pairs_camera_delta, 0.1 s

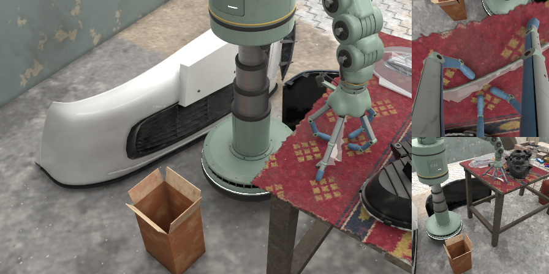R 344 22 1164, 6 70 71, 97 14 -22, 45, tips 0 -29 165, 136 -44 168, 17 23 166, -17 23 165, -136 -44 168. Camera 1734, -7 -70 -71

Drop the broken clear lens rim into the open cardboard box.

position x=+1 y=+1 z=+3 rotation rx=+0.0 ry=+0.2 rz=-0.3 grip=+1 thumb thumb_x=+0 thumb_y=+0 thumb_z=+1 index index_x=+6 index_y=-2 index_z=-6 middle middle_x=+0 middle_y=+0 middle_z=+0 ring ring_x=+0 ring_y=+0 ring_z=+0 little little_x=-6 little_y=-2 little_z=-6
